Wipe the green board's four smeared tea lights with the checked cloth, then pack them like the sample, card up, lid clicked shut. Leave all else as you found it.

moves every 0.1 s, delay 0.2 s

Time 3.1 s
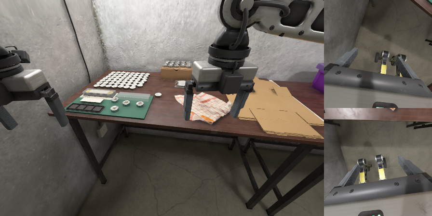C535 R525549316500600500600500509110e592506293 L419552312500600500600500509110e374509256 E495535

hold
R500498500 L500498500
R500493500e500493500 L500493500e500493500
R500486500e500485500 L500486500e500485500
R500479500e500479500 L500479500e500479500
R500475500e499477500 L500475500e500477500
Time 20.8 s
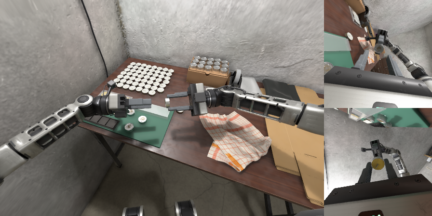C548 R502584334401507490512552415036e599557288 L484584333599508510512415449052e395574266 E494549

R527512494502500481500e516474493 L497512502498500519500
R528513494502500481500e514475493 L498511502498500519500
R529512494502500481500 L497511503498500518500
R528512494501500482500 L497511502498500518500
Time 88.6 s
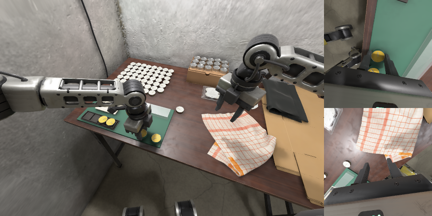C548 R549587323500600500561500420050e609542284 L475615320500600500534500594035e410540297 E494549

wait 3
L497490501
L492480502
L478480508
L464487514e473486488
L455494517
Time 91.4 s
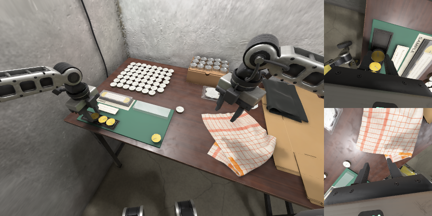C548 R549587323500600500561500420050e609542284 L421614340500600500534500594035e386536281 E494549

hold
L501498500
L503489499
L508480497500500500506
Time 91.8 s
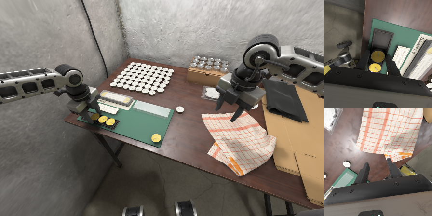C548 R549587323500600500561500420050e609542284 L421614340500600500534500594045e386536281 E494549

L522480492
L537486486
L547493483e511497511
L549497482e515499514
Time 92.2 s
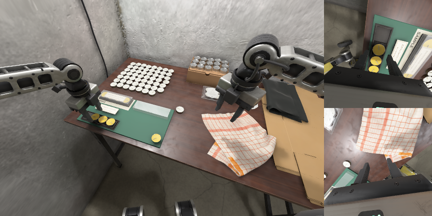C548 R549587323500600500561500420050e609542284 L428607338500600500534500594051e387533282 E494549

L550500482e517500515
L549501482e521501517
L550500482
L550499481
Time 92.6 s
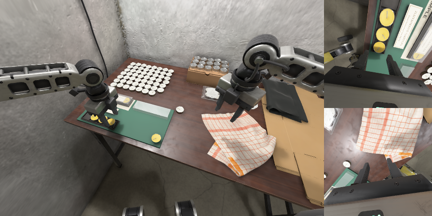C548 R549587323500600500561500420050e609542284 L449606330500600500534500594051e394533289 E494549

L550500481
L549500482
L548500482e534502516
L546500483
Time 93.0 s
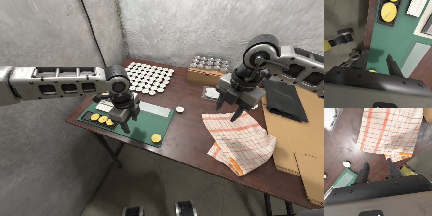C548 R549587323500600500561500420050e609542284 L470606322500600500534500594051e407536296 E494549

L537500487
L525500490
L512500495
hold
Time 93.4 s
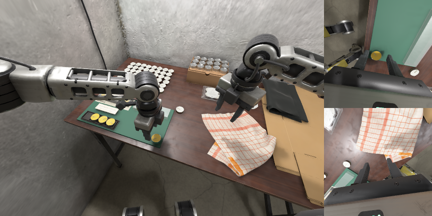C548 R549587323500600500561500420050e608542284 L487606316500600500534500594051e419537301 E494549

hold
L500507500
L500514500
L500518500
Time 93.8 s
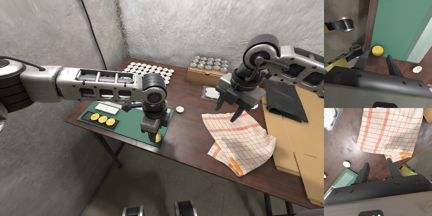C548 R549587323500600500561500420050e609542284 L489606315500600500534500594051e420537301 E494549

L499518500
L499513500
L500508500
hold
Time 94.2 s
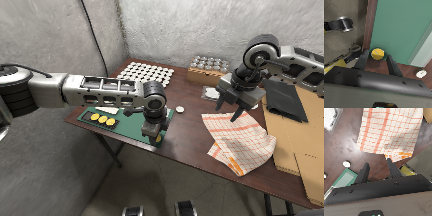C548 R549587323500600500561500420050e609542284 L489613315500600500534500594051e421541300 E494549

L500501500
L500500500500499500482
hold
L500500500500500500500
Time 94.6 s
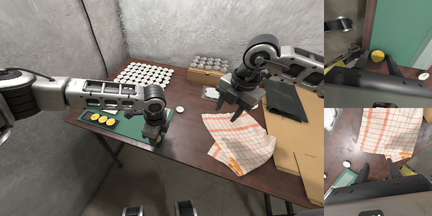C548 R549587323500600500561500420050e609542284 L489615315500600500534500594051e421542300 E494549

L500500500500500500496
hold
hold
L497489501
L491479503e490485500
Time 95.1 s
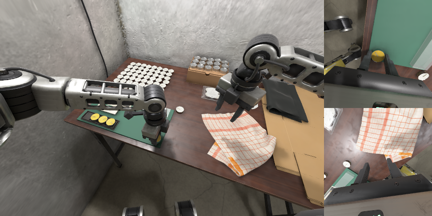C548 R549587323500600500561500420050e609542284 L489615315500600500533500594036e421542300 E494549

L476480509e478484496
L461487514e468487491
L453494517
L451498519
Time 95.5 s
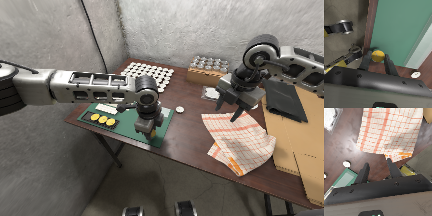C548 R549587323500600500561500420050e609542284 L480608318500600500533500594036e412536298 E494549

L451500518
L450500518
L450500519
L450500519e476494483
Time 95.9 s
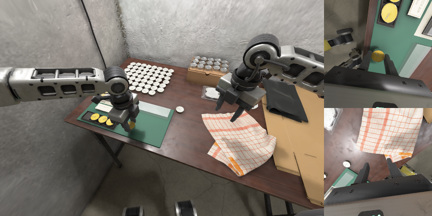C548 R549587323500600500561500420050e609542284 L461607325501600500533500594036e401535293 E494549

L450500518e480493485
L451499518
L451499518
L451500519
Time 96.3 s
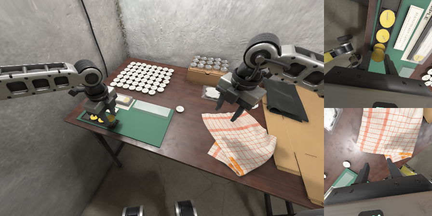C548 R549586323500600500561500420050e609542284 L440606333500600500533500594036e391532286 E494549

L452500518
L455501517
L466505512
L480509508
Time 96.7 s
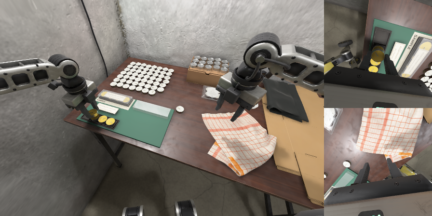C548 R549586323500600500561500420050e609542284 L417606342500600500533500594036e385533280 E494549

L492507504
hold
L500500500
hold
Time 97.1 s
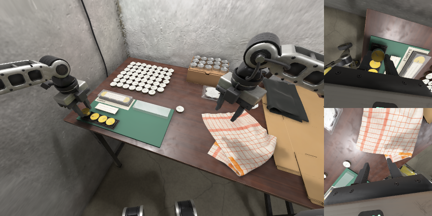C548 R549586323500600500561500420050e609542284 L411609344500600500533500594036e385534280 E494549

L500501500500501500500
L501506500e502499502
L501512499
L501512500
L500508500500500500510
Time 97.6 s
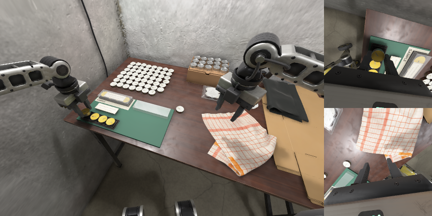C548 R549586323500600500561500420050e609542284 L412611344500600500534500594036e385535280 E494549

L500503500
hold
hold
L500499500
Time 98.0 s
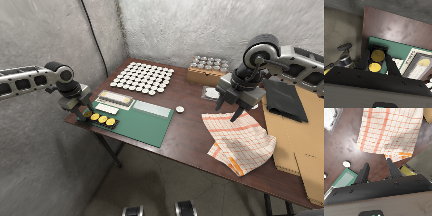C548 R549587323500600500561500420050e609542284 L412614344500600500534500594046e386536281 E494549

L501492501
L505484503500500500497
L515481508
L526483514
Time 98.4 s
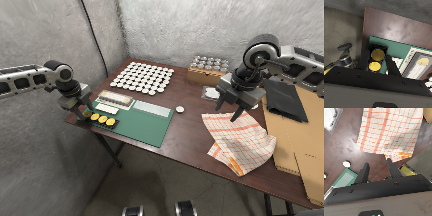C548 R549587323500600500561500420050e609542284 L412611344500600500534500594043e386535281 E494549

L533489518
L533495519
L527499515
L518500510
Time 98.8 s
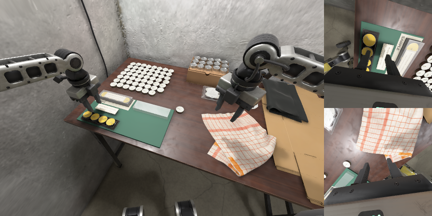C548 R549587323500600500561500420050e609542284 L423606350500600500534500594043e391534286 E494549

L509500505e508497506
hold
hold
hold
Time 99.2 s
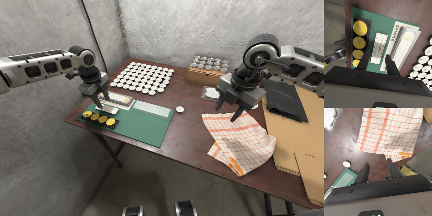C548 R549587323500600500561500420050e609542284 L430606354500600500534500594043e398534291 E494549

L500508500
L500516500
L500520500
L500520500
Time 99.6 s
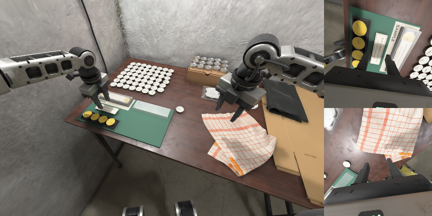C548 R549586323500600500561500420050e609542284 L430609354500600500534500594043e399535291 E494549

L500515500
L500509500
L500503500
hold
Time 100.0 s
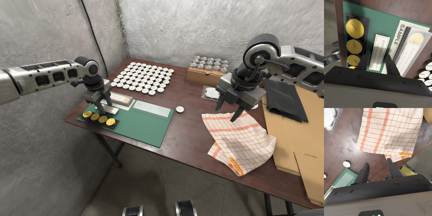C548 R549586323500600500561500420050e609542284 L430615354500600500534500594043e400539292 E494549

L500500500500500500490
hold
hold
L500500500500500500497
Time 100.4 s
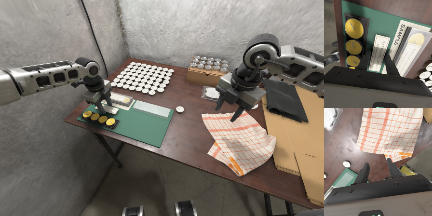C548 R549587323500600500561500420050e609542284 L430615354500600500534500594034e400539292 E494549

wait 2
L500500500500500500496
L500500500500500500509
hold
L500500500500500500490
L500500500500500500509
L500500500500500500490
L500500500500500500490
hold
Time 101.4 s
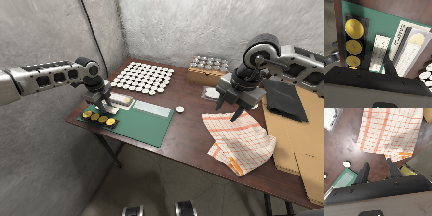C548 R549587323500600500561500420050e609542284 L430615354500600500534500594033e400539292 E494549

hold
hold
L499490496
L498480492
L498484492
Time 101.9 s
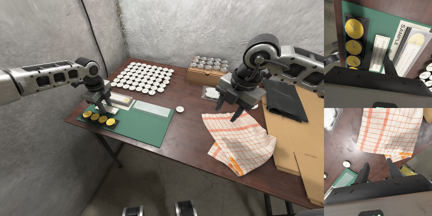C548 R549587323500600500561500420050e609542284 L430614353500600500534500594033e399538291 E494549

L499495496
R500500500
R500500500 L500500500
hold
